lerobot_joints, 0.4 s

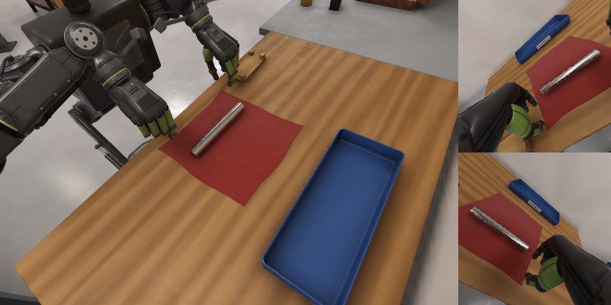R joints 100 42 -73 127 -109 100 -100, 418 -118 951, 4 0 -100, 100 1 4, 20, tips 15 22 124, 15 71 125, 6 43 75, -10 40 66, -21 39 60. L joints 101 41 -75 128 72 -100 83, 413 113 942, 2 0 -100, -100 0 -2, 20, tips 15 -22 124, 16 -72 126, 6 -44 74, -10 -40 66, -22 -39 60. Torso joints 255. Base. Camera 802 -306 1376, -41 42 -81, 79 61 -8
{"right_j1.pos": 100.4, "right_j2.pos": 41.6, "right_j3.pos": -72.6, "right_j4.pos": 127.2, "right_j5.pos": -108.5, "right_j6.pos": 100.3, "right_j7.pos": -99.8, "right_grip.pos": 20, "right_thumb_x.pos": 15.1, "right_thumb_y.pos": 22.5, "right_thumb_z.pos": 124.2, "right_index_x.pos": 15.3, "right_index_y.pos": 70.9, "right_index_z.pos": 125.2, "right_middle_x.pos": 6.3, "right_middle_y.pos": 43.1, "right_middle_z.pos": 74.5, "right_ring_x.pos": -10.1, "right_ring_y.pos": 40.1, "right_ring_z.pos": 66.4, "right_little_x.pos": -21.5, "right_little_y.pos": 39.0, "right_little_z.pos": 59.8, "left_j1.pos": 101.1, "left_j2.pos": 40.7, "left_j3.pos": -74.6, "left_j4.pos": 127.7, "left_j5.pos": 72.2, "left_j6.pos": -100.2, "left_j7.pos": 82.6, "left_grip.pos": 21, "left_thumb_x.pos": 15.0, "left_thumb_y.pos": -22.1, "left_thumb_z.pos": 124.2, "left_index_x.pos": 15.5, "left_index_y.pos": -71.6, "left_index_z.pos": 125.8, "left_middle_x.pos": 6.0, "left_middle_y.pos": -43.5, "left_middle_z.pos": 74.4, "left_ring_x.pos": -9.8, "left_ring_y.pos": -40.1, "left_ring_z.pos": 66.2, "left_little_x.pos": -21.6, "left_little_y.pos": -39.3, "left_little_z.pos": 59.8, "t1.pos": 254.5, "forward.pos": 0.0, "left.pos": 0.0, "turn_left.pos": 0.0}

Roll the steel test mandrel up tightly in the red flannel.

{"right_j1.pos": 95.1, "right_j2.pos": 42.7, "right_j3.pos": -76.5, "right_j4.pos": 130.1, "right_j5.pos": -115.7, "right_j6.pos": 97.2, "right_j7.pos": -97.6, "right_grip.pos": 21, "right_thumb_x.pos": 15.2, "right_thumb_y.pos": 22.5, "right_thumb_z.pos": 124.5, "right_index_x.pos": 15.2, "right_index_y.pos": 71.1, "right_index_z.pos": 125.2, "right_middle_x.pos": 6.3, "right_middle_y.pos": 43.2, "right_middle_z.pos": 74.6, "right_ring_x.pos": -10.1, "right_ring_y.pos": 40.2, "right_ring_z.pos": 66.6, "right_little_x.pos": -21.0, "right_little_y.pos": 39.2, "right_little_z.pos": 60.3, "left_j1.pos": 95.6, "left_j2.pos": 41.8, "left_j3.pos": -78.2, "left_j4.pos": 130.3, "left_j5.pos": 64.8, "left_j6.pos": -97.3, "left_j7.pos": 84.4, "left_grip.pos": 21, "left_thumb_x.pos": 15.2, "left_thumb_y.pos": -22.4, "left_thumb_z.pos": 124.8, "left_index_x.pos": 15.4, "left_index_y.pos": -71.6, "left_index_z.pos": 125.8, "left_middle_x.pos": 5.9, "left_middle_y.pos": -43.6, "left_middle_z.pos": 74.6, "left_ring_x.pos": -9.8, "left_ring_y.pos": -40.7, "left_ring_z.pos": 66.5, "left_little_x.pos": -21.1, "left_little_y.pos": -39.3, "left_little_z.pos": 60.2, "t1.pos": 254.5, "forward.pos": -0.2, "left.pos": -0.1, "turn_left.pos": 0.0}
